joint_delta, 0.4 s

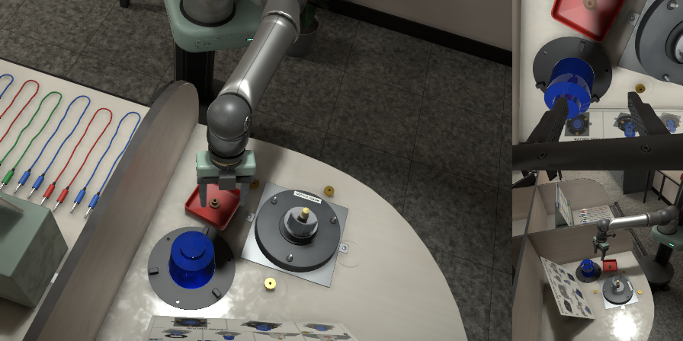R joints -19 63 -73 61 66 78 -29, 732 -122 200, 22 -3 -97, 15 99 0, 70. Torso joints 438. Base. Camera 1218 -300 1169, -47 23 -85, 25 96 12

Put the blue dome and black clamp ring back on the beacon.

R634553565370556452391500 B500500500
